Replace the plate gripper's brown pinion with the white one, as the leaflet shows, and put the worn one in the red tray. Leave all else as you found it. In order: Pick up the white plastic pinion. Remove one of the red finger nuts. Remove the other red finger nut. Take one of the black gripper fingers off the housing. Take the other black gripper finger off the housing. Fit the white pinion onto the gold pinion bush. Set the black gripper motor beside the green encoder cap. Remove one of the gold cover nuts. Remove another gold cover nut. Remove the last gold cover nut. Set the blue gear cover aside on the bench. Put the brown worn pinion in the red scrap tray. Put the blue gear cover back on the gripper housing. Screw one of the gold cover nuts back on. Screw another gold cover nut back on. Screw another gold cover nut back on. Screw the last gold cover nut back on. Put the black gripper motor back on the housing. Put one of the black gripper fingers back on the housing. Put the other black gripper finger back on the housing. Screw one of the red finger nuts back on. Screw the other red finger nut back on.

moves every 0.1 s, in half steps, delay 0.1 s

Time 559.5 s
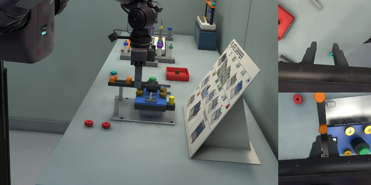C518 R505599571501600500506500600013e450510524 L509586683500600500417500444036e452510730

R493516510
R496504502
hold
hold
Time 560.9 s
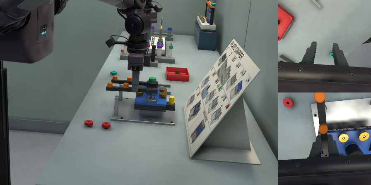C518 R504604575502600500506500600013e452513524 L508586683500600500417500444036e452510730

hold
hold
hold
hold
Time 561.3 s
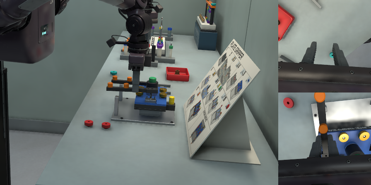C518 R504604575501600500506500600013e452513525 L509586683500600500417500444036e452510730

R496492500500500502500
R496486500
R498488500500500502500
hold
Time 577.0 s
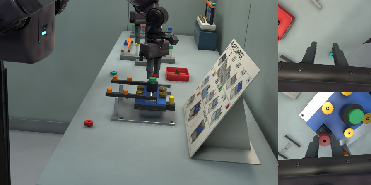C518 R519603611500600500433500426025e464510562 L509586683500600500417500444036e452510730

R496508500
R496508498
R496508498
R496506498
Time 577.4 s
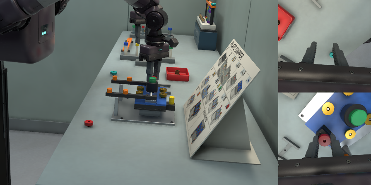C518 R519605611500600500433500426025e465512562 L509586683500600500417500444036e452510730

hold
R498498498
hold
hold
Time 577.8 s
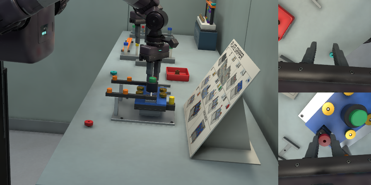C518 R519606611500600500433500426025e465512562 L509586683500600500417500444036e452510730

hold
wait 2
R496500498502546500500
R496500498502592500500
R496500498500608502500
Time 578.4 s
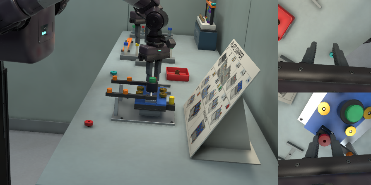C518 R519606611500600500417500445025e465513561 L509586683500600500417500444036e452510730

R496500498500608500500e510522499
R496500500500608500500e506514498
R496500498500610500500e504508504
R496500498500610500500e502502506
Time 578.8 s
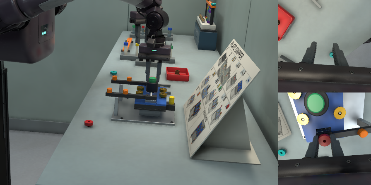C518 R519606611500600500403500524025e467517560 L509586683500600500417500444036e452510730

R496500498500608500500e504506504
R496500498500608500500e504506504
R496500498500610500500e501502508
R496500500500610500500e501502508
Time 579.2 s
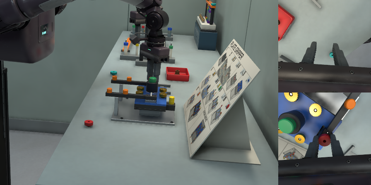C518 R519606611500600500453500588025e467517559 L509586683500600500417500444036e452510730

R496500500500610500500e502504506
R496500500500608500500e502504506
R496500500500608500500e502504506
R496500500500608500500e502504506
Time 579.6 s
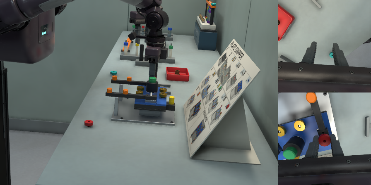C518 R519606611500600500534500594025e467517559 L509586682500600500417500444036e452510730

R496500500502610500500e502500506
R496500500502610500500e504506504
R496500500500608502500e504508504
R496500500500608502500e501504508
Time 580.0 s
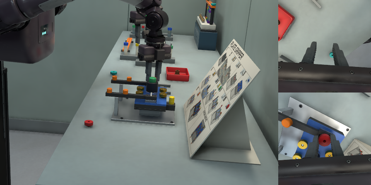C518 R519606611500600500593500538025e467517559 L509586683500600500417500444036e452510730

R496500500500610500500e502504504
R496500500500610500500e502506502
R496500500502608500500e502502504
R498500500502608500500e502500506
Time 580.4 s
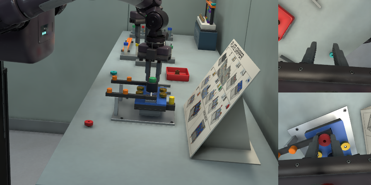C518 R519606611500600500590500457025e467517560 L509586683500600500417500444036e452510730

R498500500500610500500e504508504
R498500500500608500500e504508504
R498500498502600500500e504508500
R498500498502562500500
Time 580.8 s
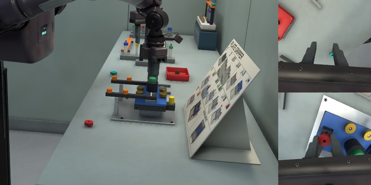C518 R519606611500600500530500405025e467517560 L509586683500600500417500444036e452510730

hold
R498500498500504500500
hold
hold
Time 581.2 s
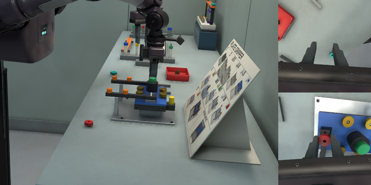C518 R519606611500600500512500401025e468518559 L509586683500600500417500444036e452510730

R498500498500500500515
R498500498500500500508
hold
hold
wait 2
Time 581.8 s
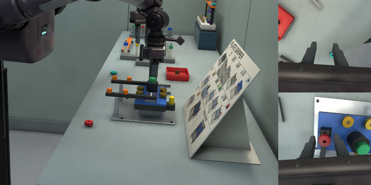C518 R519606611499600500512500401039e468518559 L509586683500600500417500444036e452510730

hold
R496498500
R496498500500492500500
R496500498502452500500
R498500498502412498500
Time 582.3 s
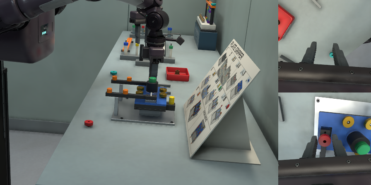C518 R519606611499600500514500401033e468518560 L509586683500600500417500444036e452510730

R498498498500396498500e489474517
R496496500500392500500
R496498500500390500500
R498498498500390498500e488474521
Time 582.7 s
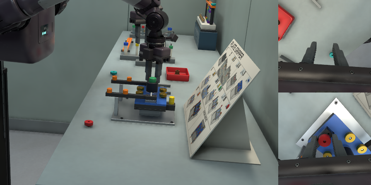C518 R519606611499600500577501437033e465513562 L509586683500600500417500444036e452510730

R498498496500392498500
R498498498500392500500
R496498498500392500500
R496498498502392500500e497498508
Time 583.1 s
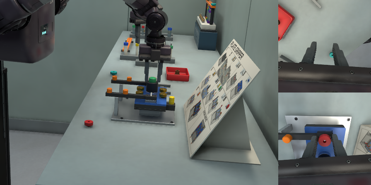C518 R519606611500600500599500515033e462507565 L509586683500600500417500444036e452510730

R498498498502392500500e504508500
R498500498500392498500e504506502
R498498498500392498500e504506502
R498498500500390500500e502504504
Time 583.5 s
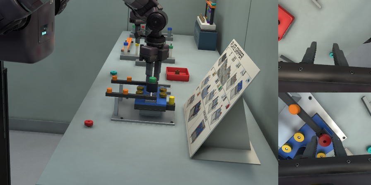C518 R519606611500600500556500583033e462506566 L509586683500600500417500444036e452510730

R498498500500390500500e502502506
R498498498500392500500e502504502
R496498498500392500500e502504502
R496498498502392500500e502504502
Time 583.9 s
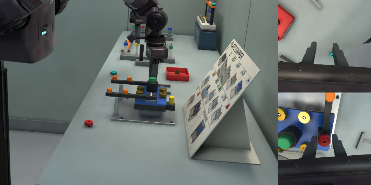C518 R519606611500600500475500597033e462506566 L509586683500600500417500444036e452510730

R498498498502390500500e504506502
R498498498500390498500e504504504
R498498498500392498500e502504504
R496498498500392500500e502502506
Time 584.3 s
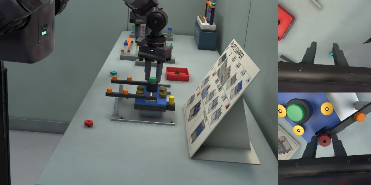C518 R519606611500600500412500547033e462506566 L509586683500600500417500444036e452510730

R496498498500392500500e502502506
R498498500500390500500e502502506
R498500498500390500500
R498500498500398500500
